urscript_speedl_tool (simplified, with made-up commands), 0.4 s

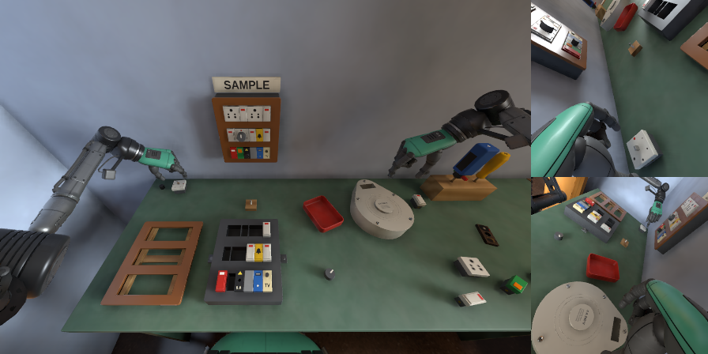R 421 365 388, 2 100 -2, -100 2 9, 43, tips 15 7 125, 15 87 125, 7 44 74, -10 40 66, -22 39 59. L -344 460 476, -1 97 25, -99 2 -15, 43, tips 15 -7 125, 15 -87 126, 6 -44 74, -10 -40 66, -22 -39 59. Base. Head 0 38. Camera 536, 0 70 72, 100 0 0

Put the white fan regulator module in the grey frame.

right: speedl(in_tool([0.000, 0.000, 0.000, 0.00, 0.00, 0.00]), a=5)
right: rq_move(140)
right: set_thumb([0.000, 0.000, 0.000])
right: set_index([0.000, 0.000, 0.000])
right: set_middle([0.000, 0.000, 0.000])
right: set_ring([0.000, 0.000, 0.000])
right: set_little([0.000, 0.000, 0.000])
left: speedl(in_tool([0.004, 0.001, 0.011, 0.00, 0.00, 0.00]), a=5)
left: rq_move(142)
left: set_thumb([0.000, -0.004, 0.000])
left: set_index([0.000, 0.004, 0.000])
left: set_middle([0.000, 0.000, 0.000])
left: set_ring([0.000, 0.000, 0.000])
left: set_little([0.000, 0.000, 0.000])
set_base([0.000, 0.000, 0.000])
set_head([0.00, 0.00])
